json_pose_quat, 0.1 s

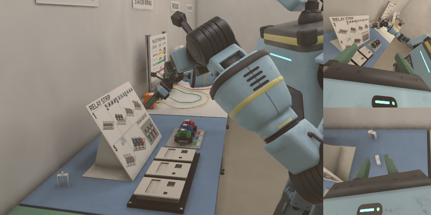R 545 -564 112, 70 4 -72, 5 -100 0, 42. L 417 179 425, 9 -94 -34, -94 -20 29, 110. Base. Camera 504 975 542, -2 -96 -28, -100 3 -3
{"right": {"position": [0.545, -0.564, 0.112], "rotation": [0.012, -0.926, -0.024, -0.377], "gripper": 0.042}, "left": {"position": [0.417, 0.179, 0.425], "rotation": [0.449, 0.685, -0.448, 0.359], "gripper": 0.110}, "base": [0.000, 0.000, 0.000]}

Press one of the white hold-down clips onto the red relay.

{"right": {"position": [0.561, -0.557, 0.092], "rotation": [0.025, -0.923, -0.052, -0.381]}, "left": {"position": [0.416, 0.180, 0.426], "rotation": [0.450, 0.684, -0.448, 0.359]}}
